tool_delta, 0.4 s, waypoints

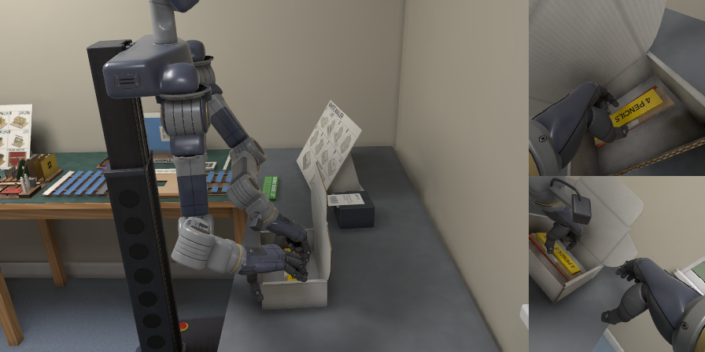R 0 613 816, 31 94 14, 86 -34 37, 83, tips 15 -2 124, 21 96 125, 4 96 125, -12 96 122, -27 93 108. L 41 696 1018, 2 100 0, -100 2 -2, 27, tips 15 -17 124, 15 -76 125, 6 -44 74, -10 -40 66, -21 -39 60. Base. Camera 749, -2 40 92, 100 5 0

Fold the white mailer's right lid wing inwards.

R500500500500500500501t500500500i500500500m500500500r500500500l499503498 L465507422500500500501t500499500i500500500m499500499r500500500l501500500 B500500500
